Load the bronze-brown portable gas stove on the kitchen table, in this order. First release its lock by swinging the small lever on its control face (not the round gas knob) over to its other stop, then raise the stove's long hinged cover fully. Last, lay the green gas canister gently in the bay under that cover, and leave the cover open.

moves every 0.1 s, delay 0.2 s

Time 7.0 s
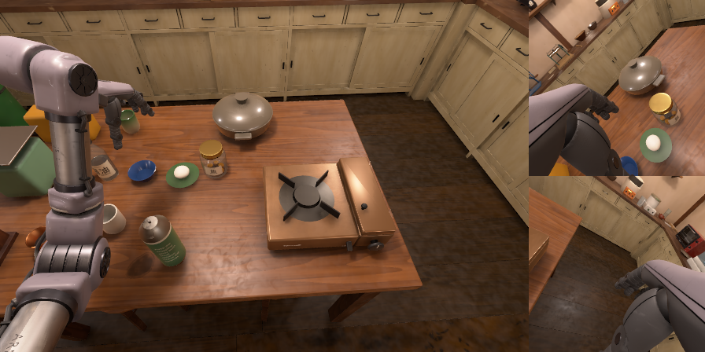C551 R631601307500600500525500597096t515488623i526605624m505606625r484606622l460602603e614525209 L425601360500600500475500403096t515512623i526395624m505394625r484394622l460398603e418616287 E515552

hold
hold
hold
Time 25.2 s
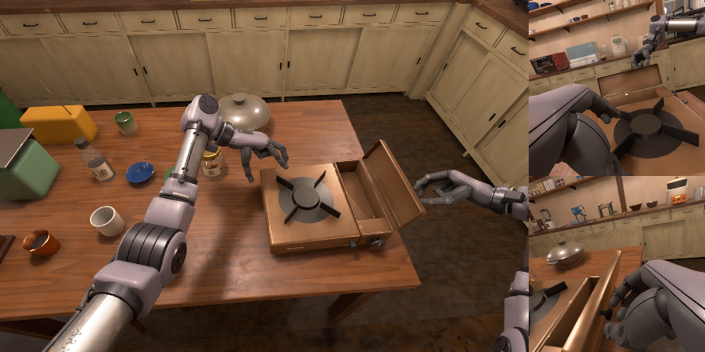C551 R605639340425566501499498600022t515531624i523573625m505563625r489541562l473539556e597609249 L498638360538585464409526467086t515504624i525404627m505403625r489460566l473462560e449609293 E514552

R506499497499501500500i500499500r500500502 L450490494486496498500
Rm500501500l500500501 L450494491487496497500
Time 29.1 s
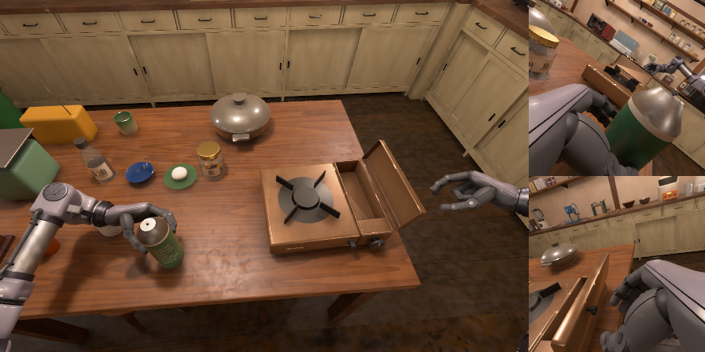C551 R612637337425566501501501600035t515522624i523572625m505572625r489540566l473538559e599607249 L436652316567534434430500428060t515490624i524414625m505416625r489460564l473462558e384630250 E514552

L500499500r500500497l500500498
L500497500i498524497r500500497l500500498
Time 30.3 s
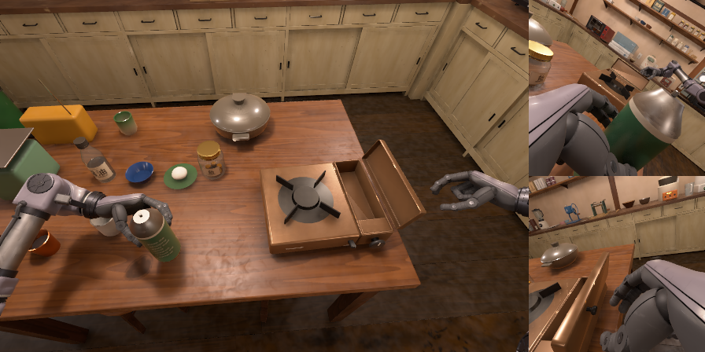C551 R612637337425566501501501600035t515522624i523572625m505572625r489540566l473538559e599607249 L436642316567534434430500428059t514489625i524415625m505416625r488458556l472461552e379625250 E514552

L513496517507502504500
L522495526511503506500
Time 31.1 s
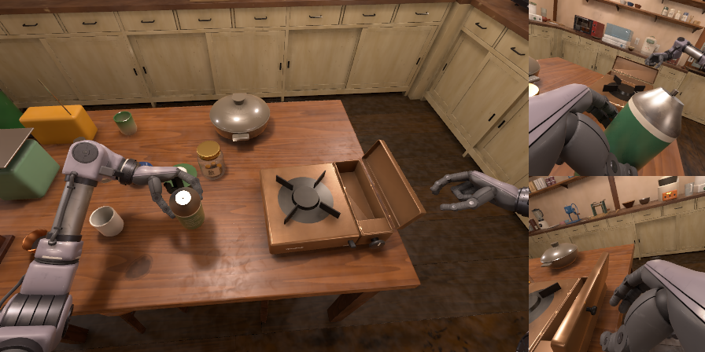C551 R612637337425566501501501600035t515522624i523572625m505572625r489540566l473538559e599607249 L455639336551566444423506437059t515489625i524415625m505416625r488457555l472460551e407631270 E514552

L539489525514504509500
L538488523514504510500
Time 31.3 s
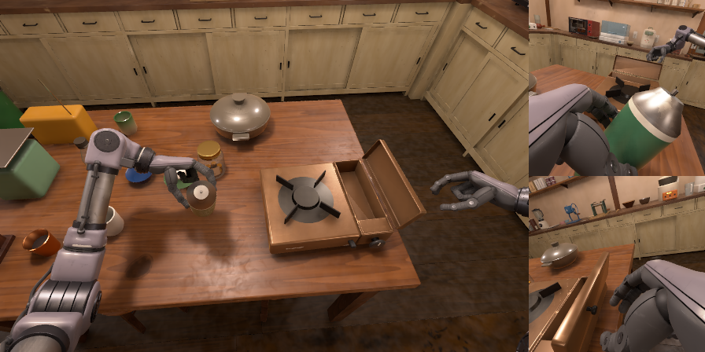C551 R612637337425566501501501600035t515522624i523572625m505572625r489540566l473538559e599607249 L462638341546573449421508439059t515489625i524415625m505416625r488457555l472460551e412631274 E514552

L538489521515504510500
L538489520515505510500
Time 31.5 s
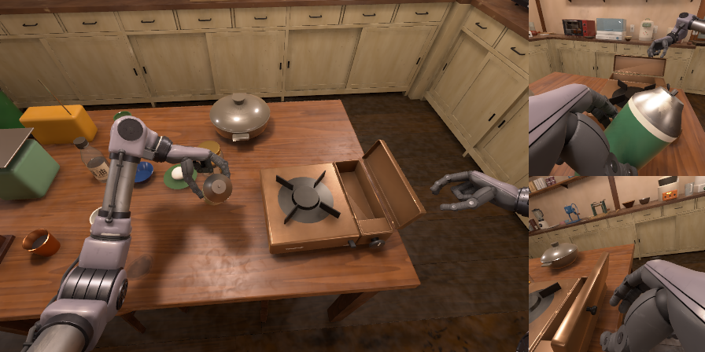C551 R612637337425566501501501600035t515522624i523572625m505572625r489540566l473538559e599607249 L472636348537583458418508444059t515489625i524415625m505416625r488457555l472460551e429628281 E514552

L539488520515505510500
L540488519514504510500
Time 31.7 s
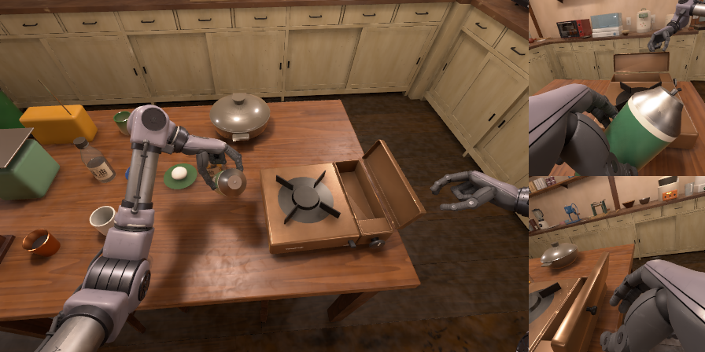C551 R612637337425566501501501600035t515522624i523572625m505572625r489540566l473538559e599607249 L478634351531588464416508446059t515489625i524415625m505416625r488457555l472460551e434627283 E514552

L540490517514504510500
L541491515515504510500
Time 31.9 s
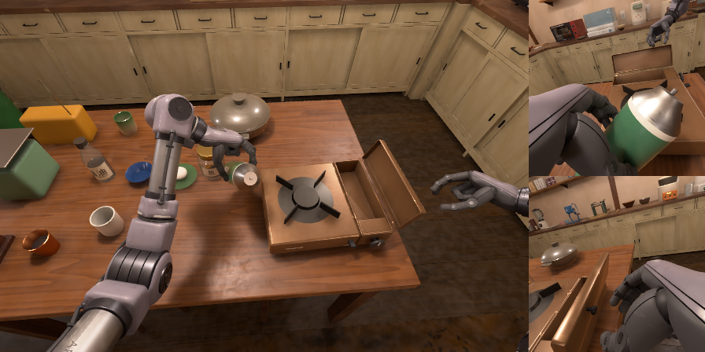C551 R612637337425566501501501600035t515522624i523572625m505572625r489540566l473538559e599607249 L486632356523593473413507450059t515489625i524415625m505416625r488457555l472460551e445623285 E514552

L541492514515504510500
L541493512514504510500
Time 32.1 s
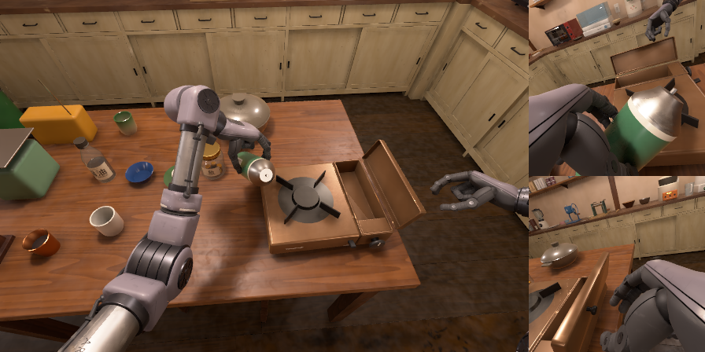C551 R612637337425566501501501600035t515522624i523572625m505572625r489540566l473538559e599607249 L497630361513598485411504455059t515489625i524415625m505417625r488457555l472460551e460616287 E514552

L540493511514504509500
L532495508511504507500
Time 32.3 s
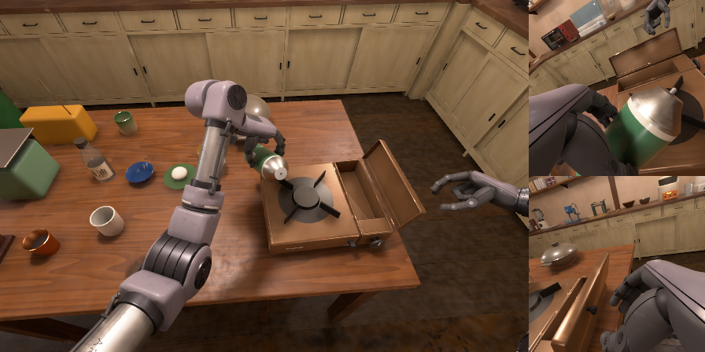C551 R612637337425566500501501600035t515522624i523572625m505572625r489540566l473538559e599607249 L506629364505600495409502458059t516489625i524415625m505417625r488457555l472460551e469612286 E514552

L524496505509503505500
L511498503505501503500
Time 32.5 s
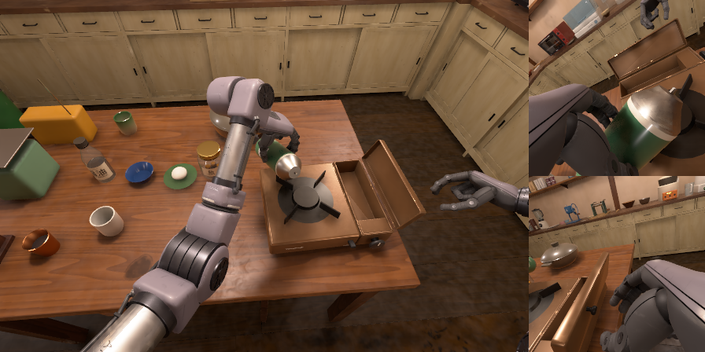C551 R612637337425566500501501600035t515522624i523572625m505572625r489540566l473538559e599607249 L513627366499600503408500461059t516490625i524415625m505417625r488457555l472460551e475608285 E514552

L503499501
hold
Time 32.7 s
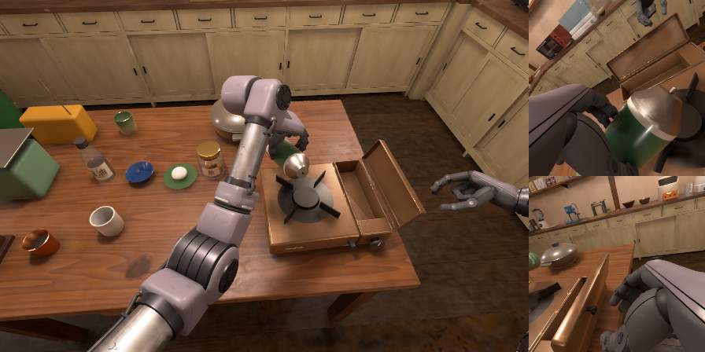C551 R612637337425566500501501600035t515522624i523572625m505572625r489540566l473538559e599607249 L516627367497600507408500462059t516489625i524415625m505417625r488457555l472460551e477608284 E514552

hold
B500500499
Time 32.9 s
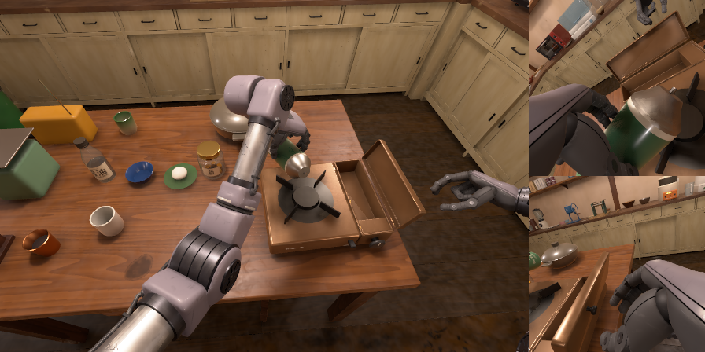C551 R612637337425566500501501600035t515522624i523572625m505572625r489540566l473538559e599607249 L516627367496600508408499462059t516490625i524415625m505417625r488457555l472460551e478607284 E514552

B501498489
B504494472
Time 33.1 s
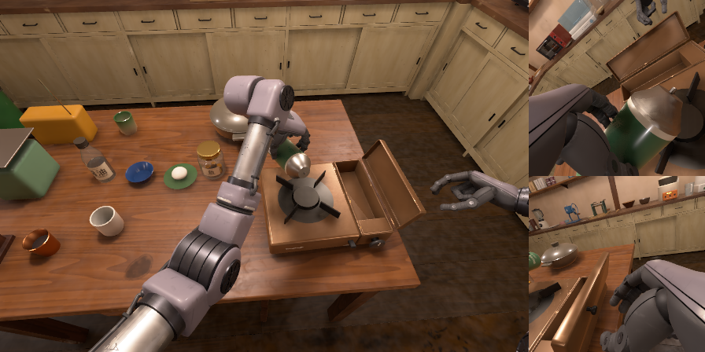C551 R612637337425566500501501600035t515522624i523572625m505572625r489540566l473538559e599607249 L516627367496600508408499462059t516490625i524415625m505417625r488457555l472460551e478607284 E514552

B506491455
B508488445
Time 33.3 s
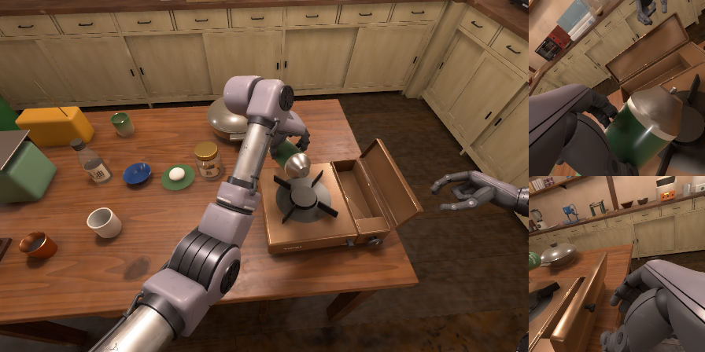C551 R611638337425566500501501600035t515522624i523572625m505572625r489540566l473538559e599607249 L516627367496600508408499462059t516490625i524415625m505417625r488457555l472460551e478607284 E514552

B508488442
B507489447
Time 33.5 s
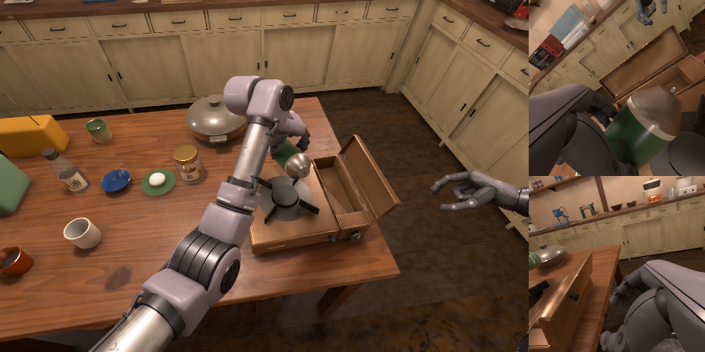C551 R612637337425566501501501600035t515522624i523572625m505572625r489540566l473538559e597607251 L516627367496600507408499462059t516490625i524415625m505417625r488457555l472460551e475607284 E514552

L500498500501500500500 B505492458
L499499500 B503495477
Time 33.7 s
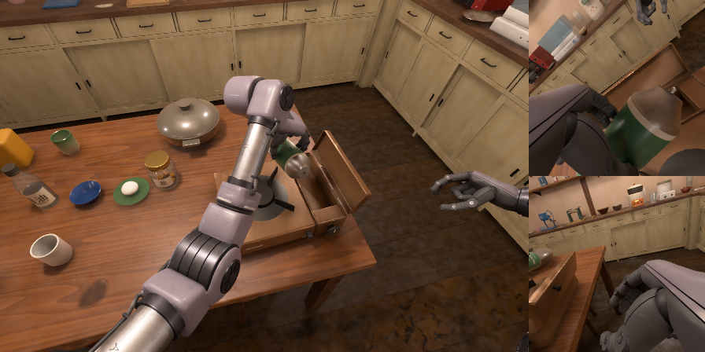C551 R612637337425566501501501600035t515522624i523572625m505572625r489540566l473538559e599607248 L516627367496600507408499462059t516489625i524415625m505417625r488457555l472460551e478607284 E514552

hold
hold
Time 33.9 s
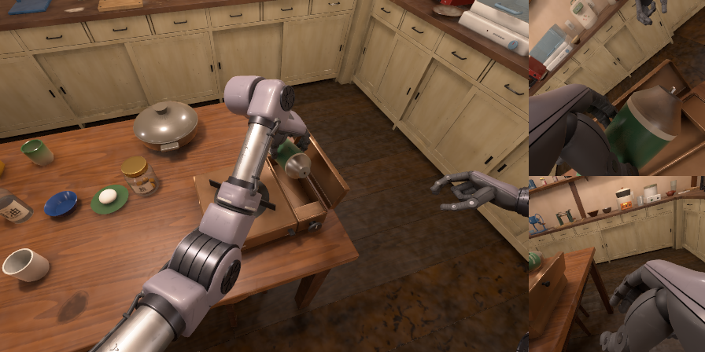C551 R612637337425566501501501600035t515522624i523572625m505572625r489540566l473538559e599607249 L517627367496600508408500462059t516489625i524415625m505417625r488457555l472460551e478608284 E514552

hold
hold
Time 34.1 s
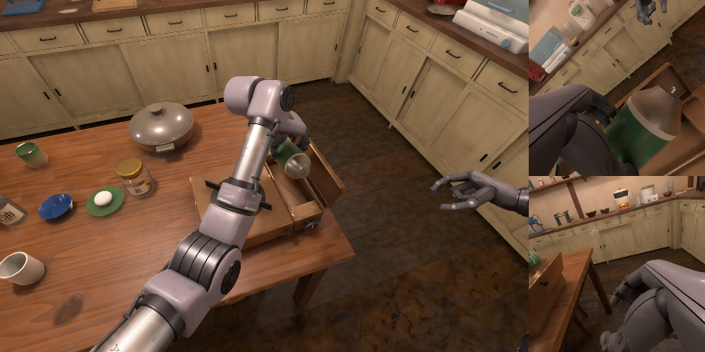C551 R612637337425566501501501600035t515522624i523572625m505572625r489540566l473538559e599607249 L516627367496600508408499462059t516490625i524415625m505417625r488457555l472460551e478608284 E514552

hold
hold
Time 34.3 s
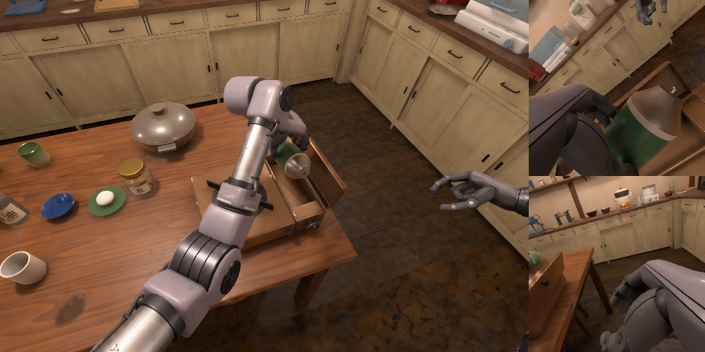C551 R612637337425566500501501600035t515522624i523572625m505572625r489540566l473538559e599607249 L516627367496600508408500462059t516489625i524415625m505417625r488457555l472460551e478608284 E514552

L505509503502501500500
L509520505503502501500t503459489i498523497
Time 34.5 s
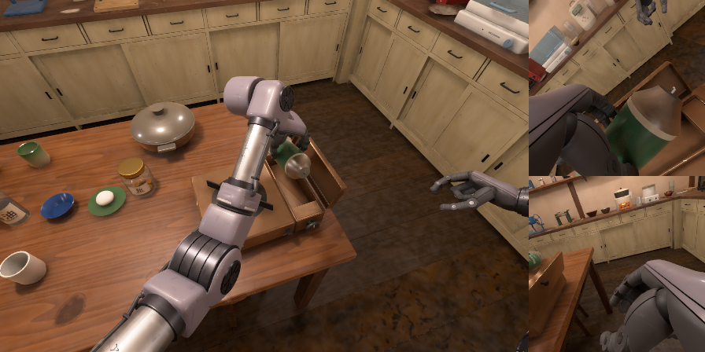C551 R612637337425566500501501600035t515522624i523572625m505572625r489540566l473538559e599607249 L516627367496600508408500462059t516490625i524415625m505417625r488457555l472460551e478608284 E514552

L509527504503502501500
L505526503
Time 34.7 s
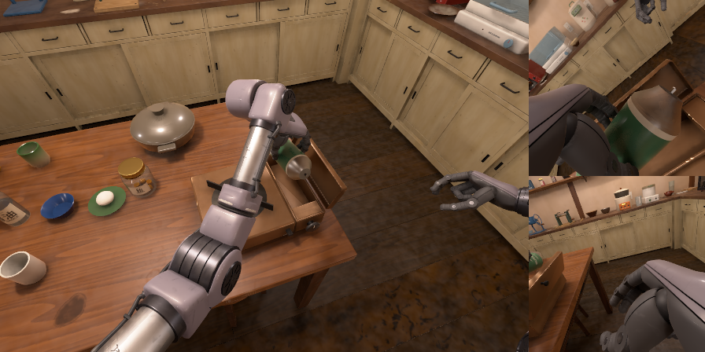C551 R612637337425566500501501600035t515522624i523572625m505572625r489540566l473538559e599607249 L518632368496599510407500463059t516490625i524415625m505417625r488457555l472460551e479608283 E514552

L502525502501500500500
L501524502501500500500
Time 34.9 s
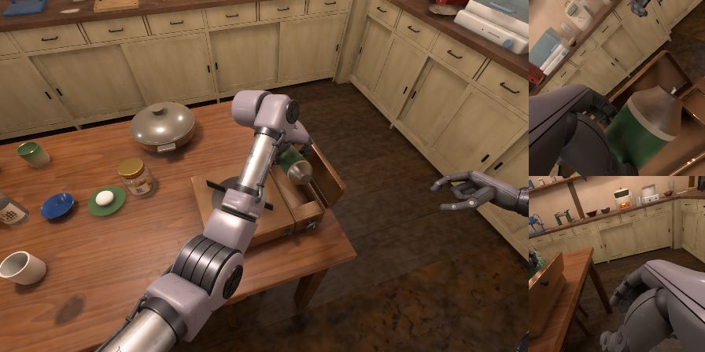C551 R612637337425566500501501600035t515522624i523572625m505572625r489540566l473538559e599607249 L519638369495599512407500464059t515489625i524415625m505417625r488457555l472460551e479610282 E514552

L500521501
L499519501
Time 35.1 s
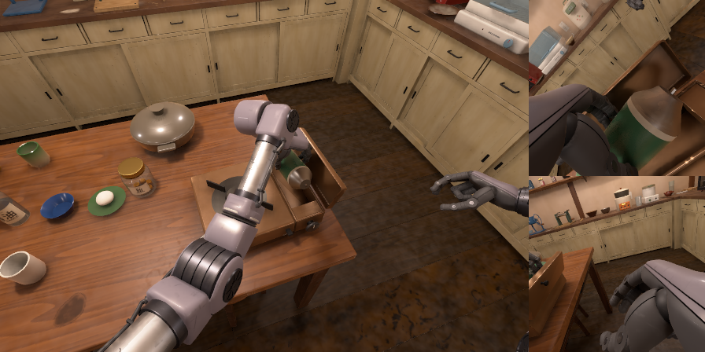C551 R612637337425566500501501600035t515522624i523572625m505572625r489540566l473538559e599607249 L520644369495599512407500464059t515489625i524415625m505417625r488457555l472460551e478612282 E514552

L499516502
L499512502
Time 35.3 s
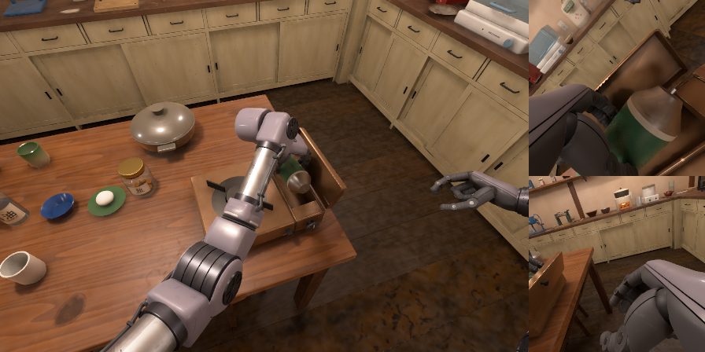C551 R612637337425566500501501600035t515522624i523572625m505572625r489540566l473538559e599607249 L519647369495599512407500464059t515489625i524415625m505417625r488457555l472460551e478613281 E514552

L500509502
L500508501
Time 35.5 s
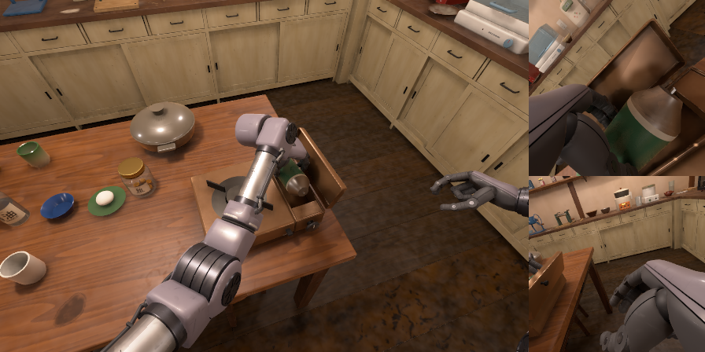C551 R612637337425566500501501600035t515522624i523572625m505572625r489540566l473538559e599607249 L519651369495599512407500464059t515489625i524415625m505417625r488457555l472460551e478613281 E514552

L500506501
L500506501
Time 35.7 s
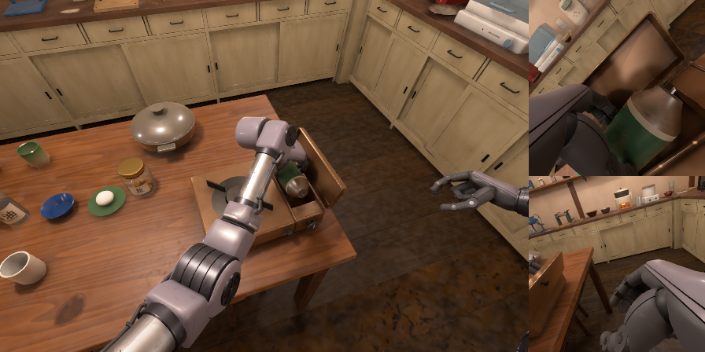C551 R612637337425566500501501600035t515522624i523572625m505572625r489540566l473538559e599607249 L519653370495599512407500464059t515489625i524415625m505417625r488457555l472460551e477614281 E514552

hold
hold
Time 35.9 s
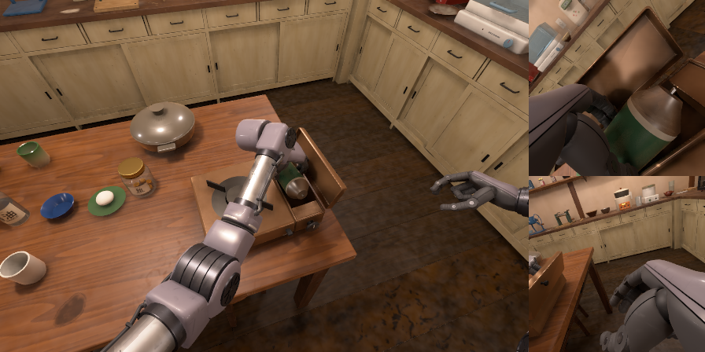C551 R612637337425566500501501600035t515522624i523572625m505572625r489540566l473538559e599607249 L519655370496599513407500464059t515490625i524415625m505417625r488457555l472460551e477614281 E514552

L500502500t502468493i499517498m500514497
Lt501489499i500506500m500505499
L499502500t500501500i500499500m500499500
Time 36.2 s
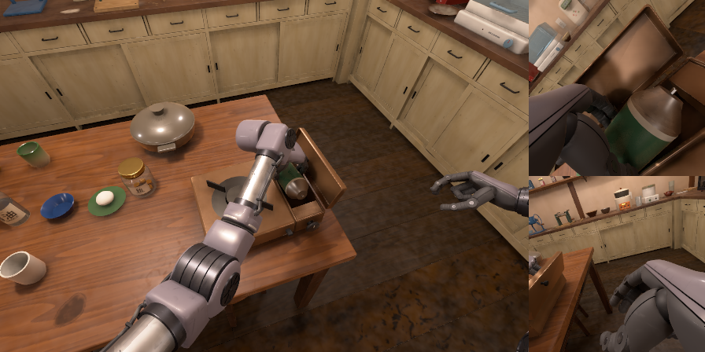C551 R612638337425566501501501600035t515522624i523572625m505572625r489540566l473538559e599607249 L519655370495599513407500464059t515490625i524415625m505417625r488457555l472460551e477614281 E514552

hold
Li500498500m500499500
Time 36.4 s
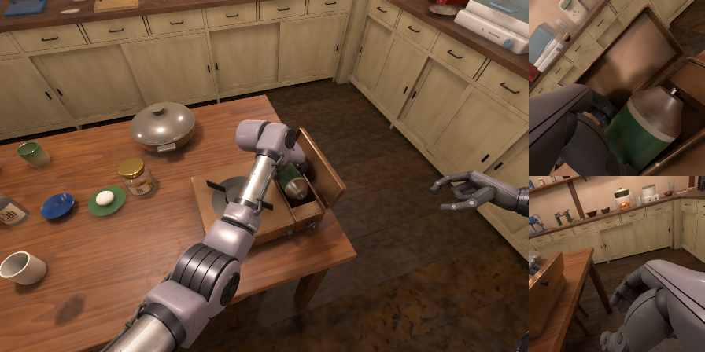C551 R612637337425566501501501600035t515522624i523572625m505572625r489540566l473538559e599607249 L519655370496599513407500464060t515491624i524415625m505417625r488457555l472460551e477614281 E514552

Lt500501500m500499500
Lt500503500i500495500m500497500
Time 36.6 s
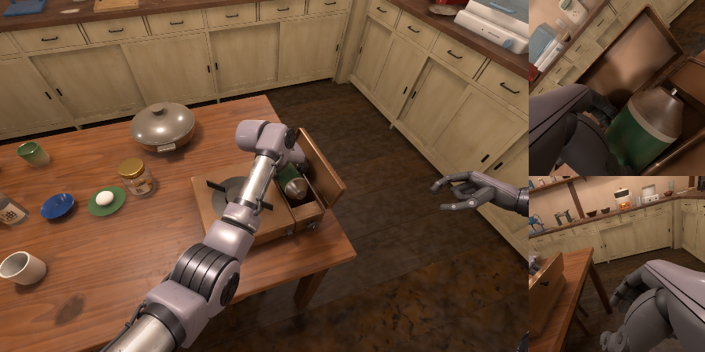C551 R612637337425566501501501600035t515522624i523572625m505572625r489540566l473538559e599607249 L519655370495599513407500464061t515492624i524415625m505416625r488457555l472460551e477614281 E514552

L499502499t500505500i501493500m500497500
Li501492500m500498500
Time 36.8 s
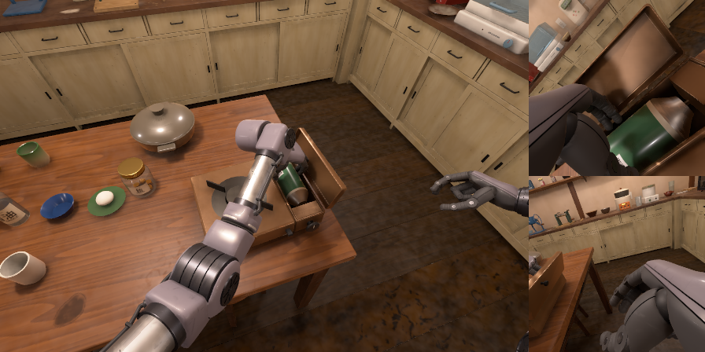C551 R612637337425566501501501600035t515522624i523572625m505572625r489540566l473538559e599607249 L519655370495599513407500464061t515491624i524415625m505415625r488457555l472460551e477614281 E514552

L498503498t500507500i501492500m500501500
L498501498t500499500i500498500r500503510l501503509
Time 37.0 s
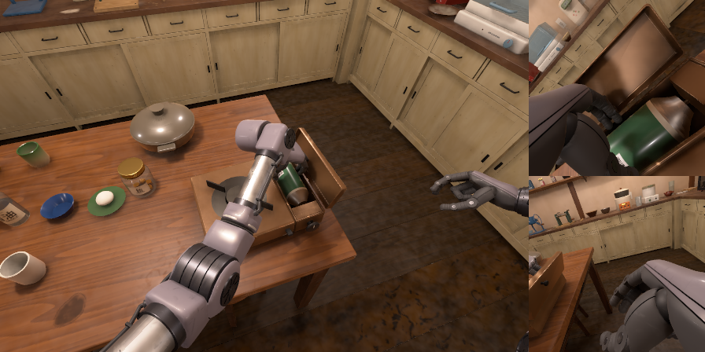C551 R612637337425566501501501600035t515522624i523572625m505572625r489540566l473538559e599607248 L519655370495599513407500464062t515491624i524415625m505414625r488457555l472460551e477614281 E514552

L497492497t500492500i500503500m500503500l501503508
L496482497t500485500i499507500m500505499r500501505l500501505
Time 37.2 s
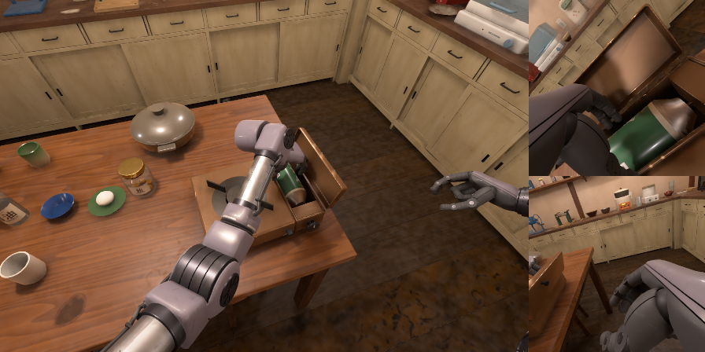C551 R612637337425566501501501600035t515522624i523572625m505572625r489540566l473538559e599607248 L518655370496599513407501464069t515496624i524412626m505414625r488457556l472460551e477615281 E514552

L494476497t500491500i500505500m500503499r500500502l500500501
L491472495t500503500i500498500m500497500r500500501l500500501
